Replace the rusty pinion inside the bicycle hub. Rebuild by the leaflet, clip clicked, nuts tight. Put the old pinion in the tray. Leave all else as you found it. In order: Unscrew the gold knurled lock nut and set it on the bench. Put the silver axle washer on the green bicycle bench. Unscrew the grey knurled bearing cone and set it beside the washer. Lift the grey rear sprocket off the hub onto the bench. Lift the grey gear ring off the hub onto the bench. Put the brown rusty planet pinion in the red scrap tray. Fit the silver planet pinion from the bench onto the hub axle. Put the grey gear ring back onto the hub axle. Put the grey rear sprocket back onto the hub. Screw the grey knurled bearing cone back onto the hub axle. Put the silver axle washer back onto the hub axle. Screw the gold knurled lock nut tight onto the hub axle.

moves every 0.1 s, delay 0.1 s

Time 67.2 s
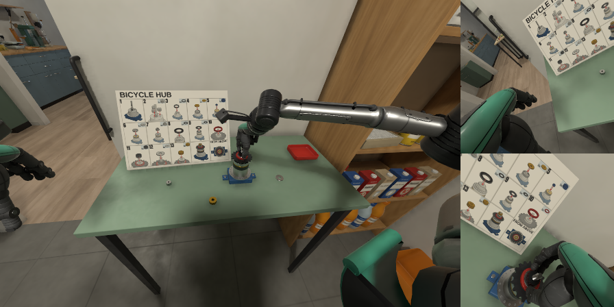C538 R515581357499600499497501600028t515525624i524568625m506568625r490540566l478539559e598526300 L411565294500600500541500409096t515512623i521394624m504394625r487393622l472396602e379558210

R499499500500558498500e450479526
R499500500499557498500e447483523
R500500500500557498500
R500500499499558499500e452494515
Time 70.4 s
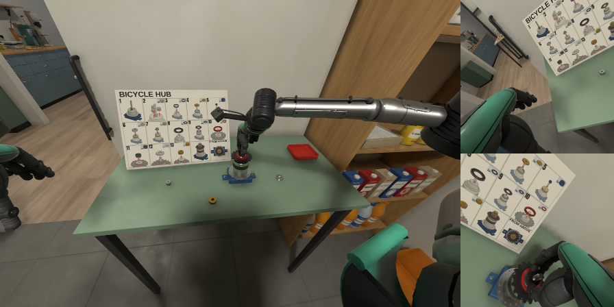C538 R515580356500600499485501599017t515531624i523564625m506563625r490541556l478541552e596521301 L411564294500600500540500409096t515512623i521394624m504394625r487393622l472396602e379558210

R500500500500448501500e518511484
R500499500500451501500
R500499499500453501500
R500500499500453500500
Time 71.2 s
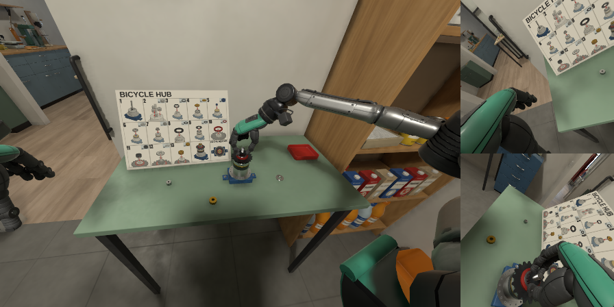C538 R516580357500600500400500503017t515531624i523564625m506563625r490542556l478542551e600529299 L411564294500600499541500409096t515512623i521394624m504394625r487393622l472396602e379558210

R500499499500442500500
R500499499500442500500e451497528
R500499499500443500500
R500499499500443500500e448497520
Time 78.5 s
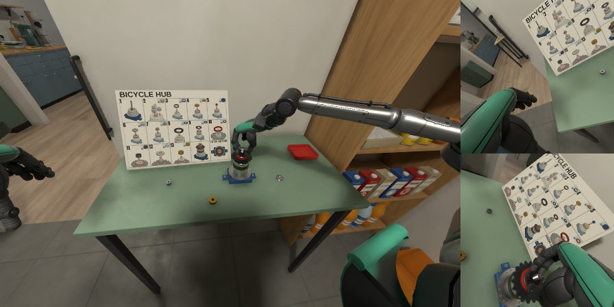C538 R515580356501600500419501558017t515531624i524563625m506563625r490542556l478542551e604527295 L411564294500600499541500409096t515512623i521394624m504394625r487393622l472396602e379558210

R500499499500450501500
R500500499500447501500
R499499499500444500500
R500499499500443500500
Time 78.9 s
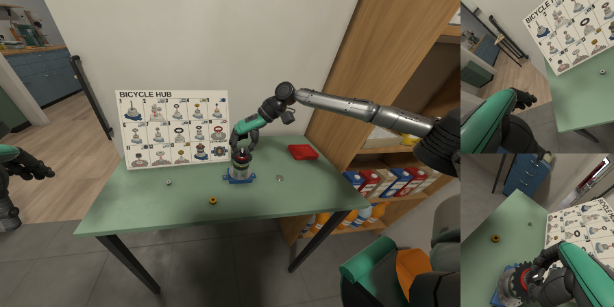C538 R516580357501600500400501493017t515531624i524563625m506563625r490542556l478542551e597530302 L411564294500600500541500409096t515512623i521394624m504394625r487393622l472396602e379558210

R500499499500442500500e451496528
R500499499500442500500
R500499499500443499500e447495520
R500500499500443499500t501519494r500501500
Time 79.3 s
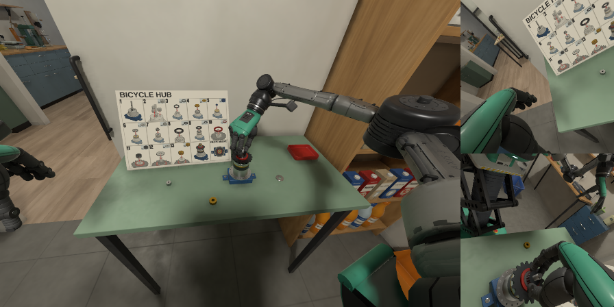C538 R515581357499600500436500423017t515531624i524563625m506563625r490542556l478542551e579529313 L411565294500600500541500409096t515512623i521394624m504394625r487393622l472396602e379558209

R500499499500442499500e453494510
R500500499500442499500e459485504
R501500499501445499500e466474500
R502499499501463498500
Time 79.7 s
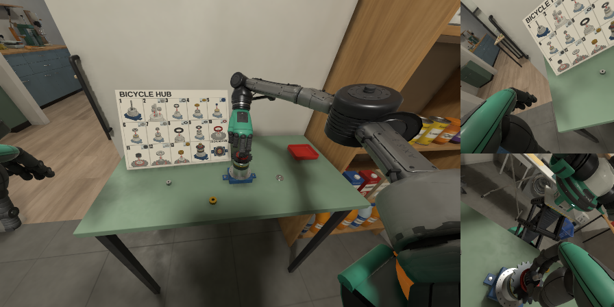C538 R515580357499600499512500401017t515530624i524563625m506562625r490543556l478542551e560526318 L411564294500600499541499409096t515512623i521394624m504394625r487393622l472396602e379558210

Re492489498
R502500500500497499500
hold
Rt499518494i499492497m500493497
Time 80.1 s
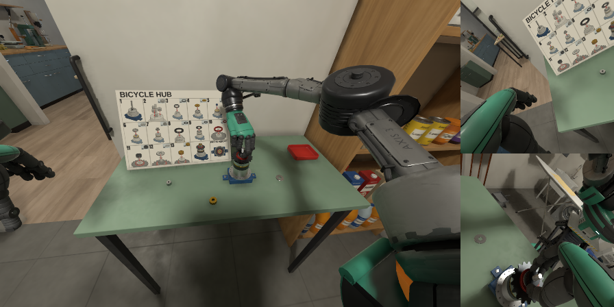C538 R515580357500600499543499410017t515530624i524563625m506561624r490543556l478542551e554521317 L411565294500600499541499409096t515512623i521394624m504394625r487393622l472396602e380558210

Rt499515496i499494498m500495498
R501500500501501499500t500506498i499498499m500498499
R501500500501503500500t501500500i500501500m500500499
R501499499501508500500t501499500i500501500m500501500
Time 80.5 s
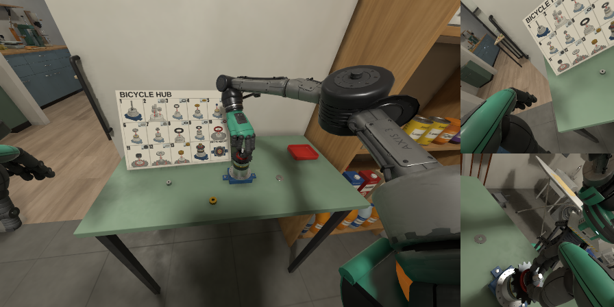C538 R515580357500600499543499410018t515530624i524563625m506562625r490543556l478542551e554521317 L411565294500600499541500409096t515512623i521394624m504394625r487393622l472396602e379558210

R501500500500517500500t500498500i500501500m500501500
R501500500500532500500t500498500i500502500m500502500e513503500
R501500500500547500500t501498500i500503500m500503500
R502499500501555500500i500502500m500502500e537499495
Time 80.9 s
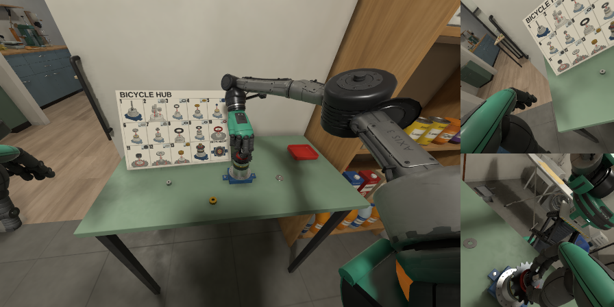C538 R515581357500600500520500402023t515526624i524565625m506564625r490543556l478542551e557522317 L411565294500600500541500409096t515512623i521394624m504394625r487393622l472396602e380558210

R502500500500558500500m500502500r500498503l500499503
R501499500500558500500i500501500r500497504e553504485
R500499499500558501500t499500500r500499506l501498506e557512482
R500498499501558501500m500501501r500500504
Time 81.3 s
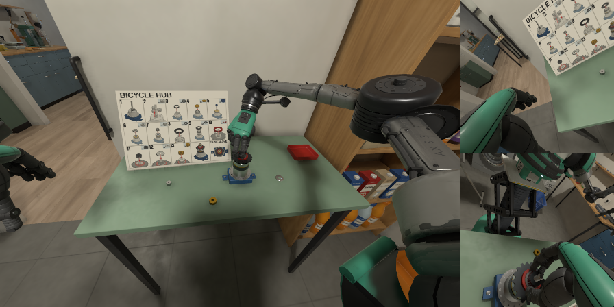C538 R516581357501600500445501417027t516525624i524567625m506567625r490541559l478541553e574523314 L411565294500600499541500409096t515512623i521394624m504394625r487393622l472396602e379558210

R501498500501558501500r500500502l500500503
R500498500501558501500r500500502l500500502e546502469
R500499499501558501500r500500502
R499499499501554501500r500500502
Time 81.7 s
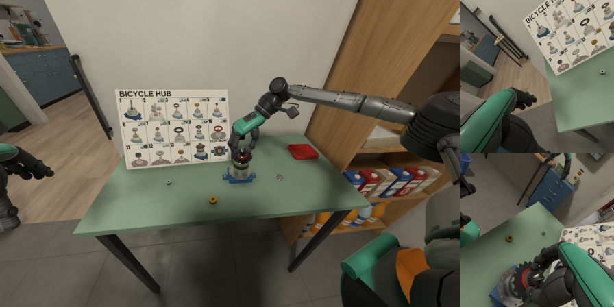C538 R516580357501600499402501483028t515525624i524568625m506568625r490541563l478540558e594526303 L411564294500600499540499409096t515512623i521394624m504394625r487393622l472396602e379558210

R499500499501549501500r500500502l501500501e521502480
R499499500501547500500
R499499500501546500500e509506493
R499500499501546500500
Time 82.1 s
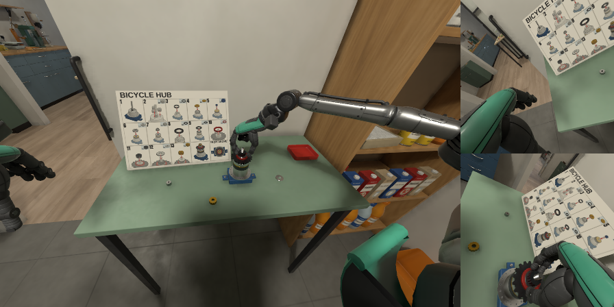C538 R515581357501600499414501552028t515525624i524568625m506568626r490541566l479539559e603526295 L411565294500600499541499409096t515512623i521394624m504394625r487393622l472396602e379558210

R499500500501549500500e492502509
R499499500501553500500
R499499500501556500500
R499499500501557499500e463482527
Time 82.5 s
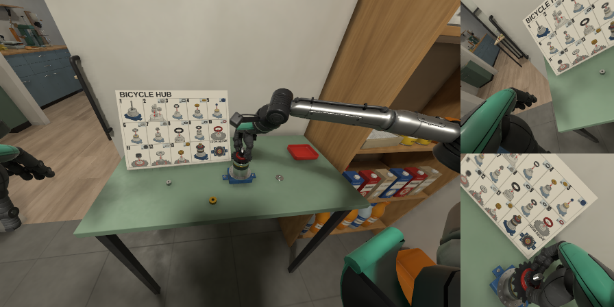C538 R515581356500600499466501594028t515525624i524568625m506568626r490541566l479539559e601527298 L411564294500600500541500409096t515512623i521394624m504394625r487393622l472396602e379558210

R498500500500557499500
R499500500500557499500e449478526
R500500500500558499500
R500499500500558498500e449488519
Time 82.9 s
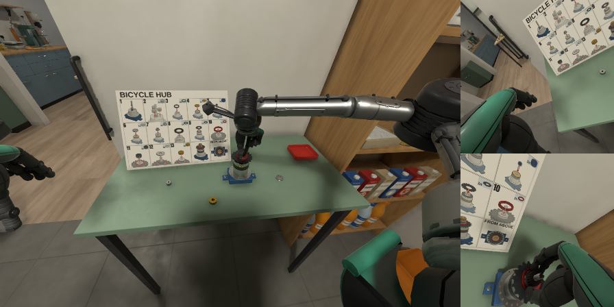C538 R515581357498600500544501590028t515525624i524568625m506568625r490541566l479539559e585520308 L411565294500600500541500409096t515512623i521394624m504394625r487393622l472396602e379558210

R500500499499558499500e451495516
R500500499499557499500e452489510
R500500499499557499500e457490506
R500499499499556499500e462491503
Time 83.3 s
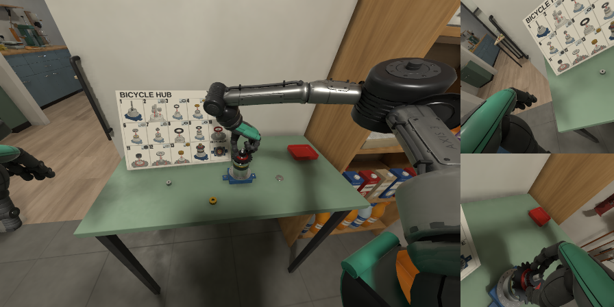C538 R515580357500600501598500520028t515525624i524568625m506568625r490541566l479539559e562515315 L411564294500600499541500409096t515512623i521394624m504394625r487393622l472396602e379558210

R500499499499540500500
R500499500499518500500
hold
hold
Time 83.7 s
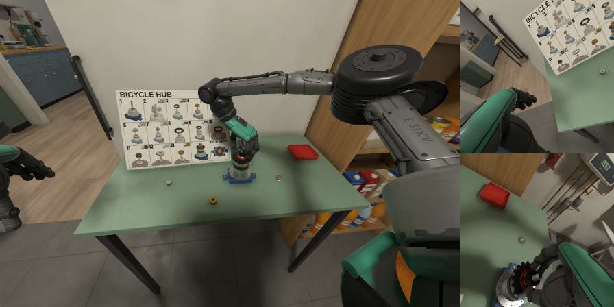C538 R515580357500600500597500474028t515525624i524568625m506568626r490541566l479539559e556514315 L411565294500600499541500409096t515512623i521394624m504394625r487393622l472396602e379558210

R500500500500499500500t500502500i500499500m500498500
Rt500506500i500496500m500494500
R500500500501499500500
R501500500501498500500t500502500i500496500m500494500
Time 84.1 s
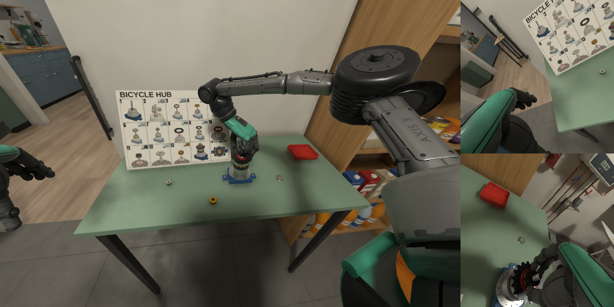C538 R515580357500600500597500475024t515527625i524566625m506565626r490541566l479539559e556515315 L411565294500600500541500409096t515512623i521394624m504394625r487393622l472396602e379558210

R501500500500497500500t500500499i499496500m500499499
R500500500500496500500t501507498i499499499m500497498
R500500500500491500500t502517495i499496498m500494497r500500498l500500498
R500499500500483500500t502523493i499492497m500491496r500500497
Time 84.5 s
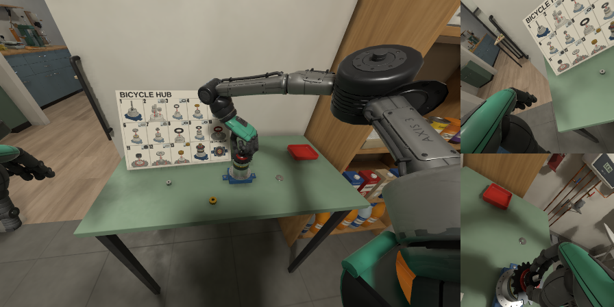C538 R515581357500600500598500479020t515528624i524563625m506563625r490541566l479539559e557514315 L411564294500600500541500409096t515512623i521394624m504394625r487393622l472396602e379558210

R501499500500467500500t502523493i499491498m500490496r500500497l501500497e514488494
R501499500500452500500t502521493r500500497
R501499500500445500500i498491497r500500497l501501498
R501499500500443500500r500500497l500500498e539495488
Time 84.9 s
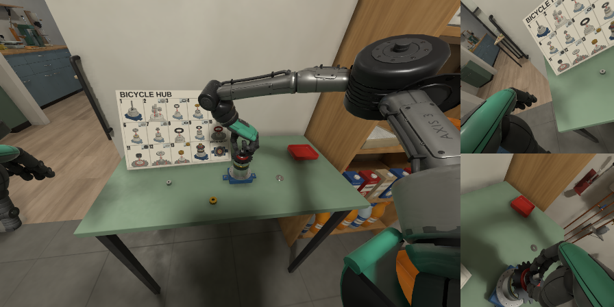C538 R515581357500600500598500522017t515531624i524564625m506562625r490541562l479539556e563511313 L411565294500600500541500409096t515512623i521394624m504394625r487393622l472396602e380558210

R500500500500443500500t501521493r500500497l500500498e548504486
R500499500500443500500
R499499500500443500500r500501497l500501498e555528483
R499499500500443500500
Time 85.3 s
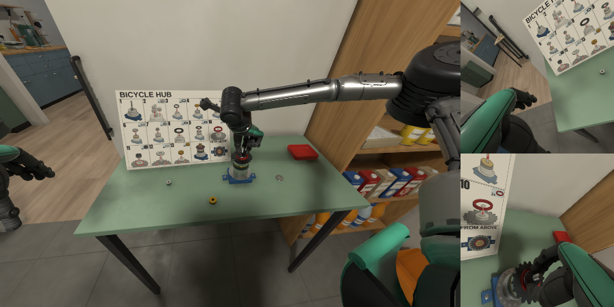C538 R515581357500600500552500585017t516531624i523564625m506562625r490540559l479540554e580512308 L411565294500600500540500409096t515512623i521394624m504394625r487393622l472396602e379558210

R500499500500443501500
R500499499500443501500t500521493r500501499l500501499
R500499499500446500500
R500499499500448500500
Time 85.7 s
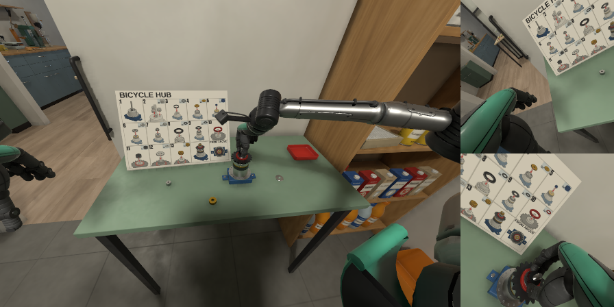C538 R515581357500600499475501597017t516531624i523564625m506562625r490541557l478541552e599524299 L411565294500600500541500409096t515512623i521394624m504394625r487393622l472396602e379558210

R500500499500451501500t500520493i499490497r499501499l500501499
R500499499500453501500
R500499499500453501500
R500499499500451500500
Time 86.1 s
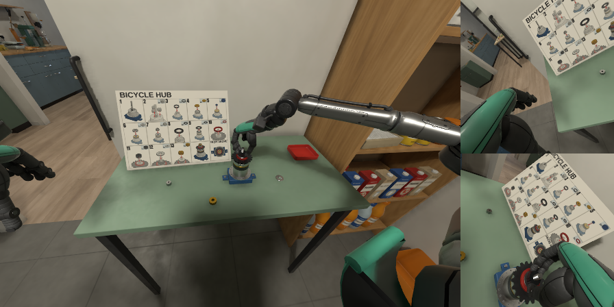C538 R515581357500600500419500558017t515531624i524564625m506563625r490543556l478542551e604529295 L411565294500600499541500409096t515512623i521394624m504394625r487393622l472396602e379558210

R500499499500450500500
R500499499500447500500
R500499499499444500500
R500499499499443500500
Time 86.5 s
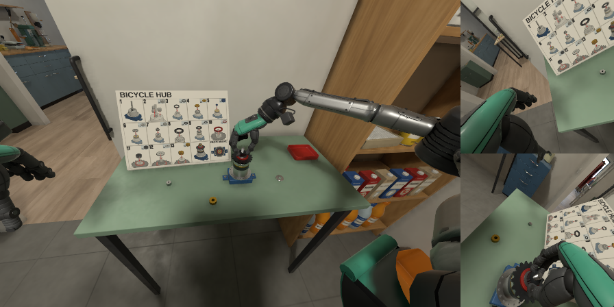C538 R516581357501600501400501493017t515531624i524564625m506563625r489543556l478542551e597529302 L411565294500600499541500409096t515512623i521394624m504394625r487393622l472396602e379558210

R500499499500442500500
R500499499500442500500
R500499499500442500500e447495520
R500499499500443499500
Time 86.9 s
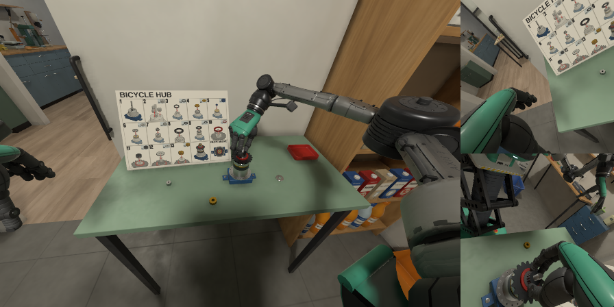C538 R515581357499600500436500423017t515531624i524563625m506563625r489543556l478542551e579530313 L411565294500600499541500409096t515512623i521394624m504394625r487393622l472396602e379558210

R500499499501443499500e454492510
R501499499501443499500e459485506
R501499499501445499500e466474500
R501499499501463498500
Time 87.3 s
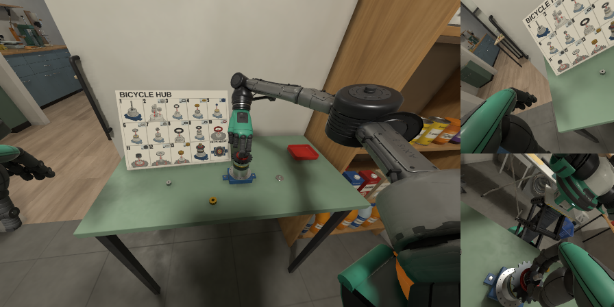C538 R515581357498600500511500401017t515531624i524563625m506562625r489543556l478542551e560526318 L411565294500600499541500409096t515512623i521394624m504394625r487393622l472396602e379558210

R502499499500484498500
hold
hold
Rt500517495i499493498m500492497
